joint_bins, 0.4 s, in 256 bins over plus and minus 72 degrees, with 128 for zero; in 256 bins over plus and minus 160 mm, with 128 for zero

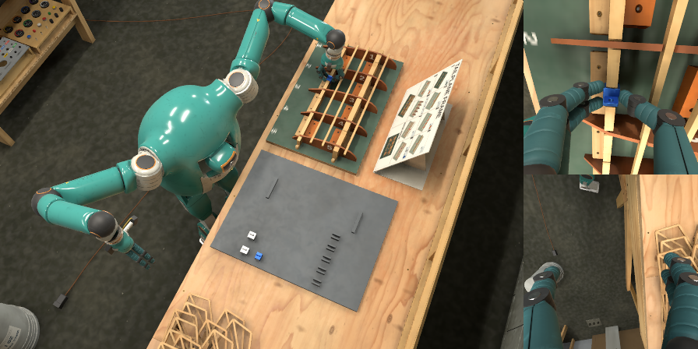R joints 101 131 -58 118 125 -110 10, 225 -455 237, 4 3 -100, 98 18 5, 126, tips 0 -75 146, 12 74 147, -12 74 147. L joints 106 141 -99 114 -78 90 12, 190 584 64, -4 1 -100, 95 31 -4, 16, tips 0 18 145, 12 -16 146, -12 -16 146. Torso joints 468. Base. Camera 911 -470 1681, -35 30 -89, 73 68 -6

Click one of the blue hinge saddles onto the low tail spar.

128 128 128 128 128 128 128 255 128 128 128 128 128 128 128 128 128 127 128 135 128 131 134 130 48 128 132 129 128 125 128 128 125 128 128 128 128 128
